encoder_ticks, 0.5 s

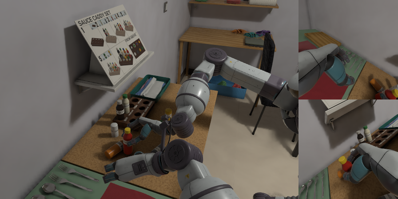R joints 140 21 -109 111 -152 77 -7, 838 129 88, 61 61 -52, 71 -71 0, 35, tips 21 31 153, 30 85 154, 6 87 154. L joints 115 77 -63 126 51 -72 118, 755 346 180, 54 -46 -70, -64 -77 0, 61, tips 21 -17 154, 30 -98 155, 6 -98 154. Torso joints 257. Base. Camera 487 792 768, 30 -79 -53, -94 -35 0
3641,2286,808,3307,319,2922,1973,35,21,31,153,30,85,154,6,87,154,3359,2921,1334,3485,2624,1225,3386,61,21,-17,154,30,-98,155,6,-98,154,257,0,0,2048

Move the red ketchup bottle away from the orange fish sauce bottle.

3680,2289,832,3302,371,2918,1942,20,23,50,148,30,72,151,6,80,152,3360,2922,1335,3485,2625,1225,3385,61,21,-17,154,30,-98,155,6,-98,154,256,0,0,2048
